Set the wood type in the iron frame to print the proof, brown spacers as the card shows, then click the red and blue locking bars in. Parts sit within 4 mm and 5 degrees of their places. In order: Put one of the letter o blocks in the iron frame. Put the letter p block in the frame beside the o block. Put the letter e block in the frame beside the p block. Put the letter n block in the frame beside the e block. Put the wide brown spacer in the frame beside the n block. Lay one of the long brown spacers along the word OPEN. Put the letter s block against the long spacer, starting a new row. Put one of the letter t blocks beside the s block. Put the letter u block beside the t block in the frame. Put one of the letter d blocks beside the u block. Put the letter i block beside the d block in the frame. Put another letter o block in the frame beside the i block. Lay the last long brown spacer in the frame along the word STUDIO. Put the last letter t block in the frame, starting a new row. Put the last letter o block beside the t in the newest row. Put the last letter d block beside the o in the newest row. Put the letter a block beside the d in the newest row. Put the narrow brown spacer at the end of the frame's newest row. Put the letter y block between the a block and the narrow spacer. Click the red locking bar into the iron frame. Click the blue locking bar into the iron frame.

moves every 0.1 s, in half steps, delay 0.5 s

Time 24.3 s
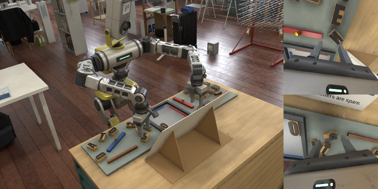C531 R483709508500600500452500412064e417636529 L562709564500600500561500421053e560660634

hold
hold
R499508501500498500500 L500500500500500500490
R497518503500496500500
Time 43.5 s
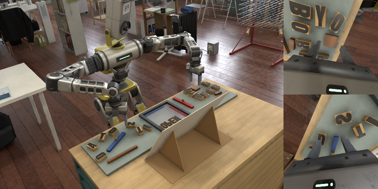C531 R450709527500600499600500491063e379639532 L568711626500600500438500579064e562659698

hold
hold
L500500500500500500480
hold
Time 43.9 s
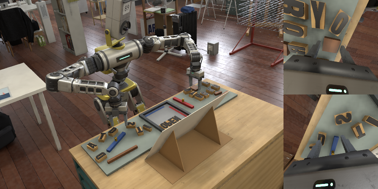C531 R450709527500600499600500491063e379639532 L568719626500600500438500579064e561660698

hold
hold
L500492500
L500480500500500500492
L500464497
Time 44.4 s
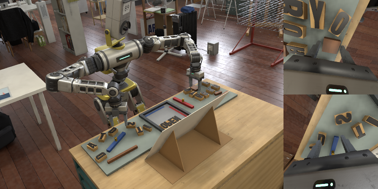C531 R450709527500600499600500491063e379639532 L568720626500600500438500579055e561660698

L498450493
L489454474
L476474443
L461492412
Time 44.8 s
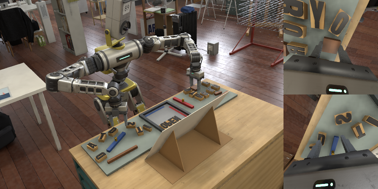C531 R450709527500600499600500491063e379639532 L568719626500600500438500579050e561660698

L453498388e522536380
L445500376e514528365
L443500371
L445500373
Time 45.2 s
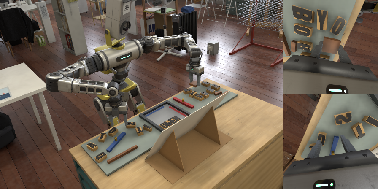C531 R450709527500600499600500491063e379639532 L566710622500600499438500579050e562660696

L445500373500502500500
L443500371
L443500371
L449502380
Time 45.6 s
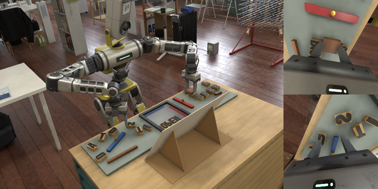C531 R450709527500600499600500491063e379639532 L556709598500600500438500579050e567667672

L456510393
L466512421496502499500e455488433
L481510456
L495504482
